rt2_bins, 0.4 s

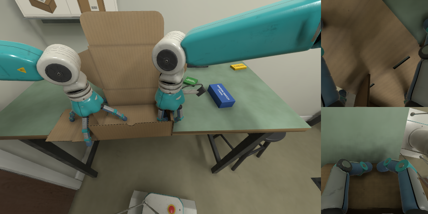R 396 17 823, -1 -2 -100, -84 54 0, 13, tips 0 -14 119, 14 0 119, 0 12 118, -12 0 118. L 363 259 799, 1 0 -100, 99 16 1, 126, tips 0 88 113, 90 0 111, 0 -88 114, -92 0 111. Base. Head 8 48. Camera 152 10 1142, 66 9 -74, 14 -99 0

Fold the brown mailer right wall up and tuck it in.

0 128 128 128 128 128 128 221 128 123 131 135 128 132 128 135 132 122 128 132 128 128 128 128 128 128 0 128 128 128 128 128 128 128 128 128 128 128 128 128 128 128 128 128
